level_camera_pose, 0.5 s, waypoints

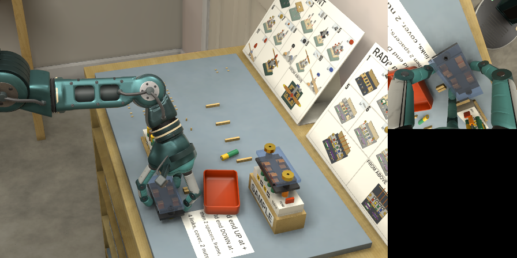R -30 859 896, -2 100 0, -74 -2 67, 69, tips 0 -40 152, 42 24 153, -35 20 152. Base. Camera 1737, 1 61 80, 100 -2 0
R493715474498600500426498567069t500500500i500500500m500500500 B500500500

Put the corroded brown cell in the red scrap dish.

R492704474498600500426498567087t500489500i503502500m490506500
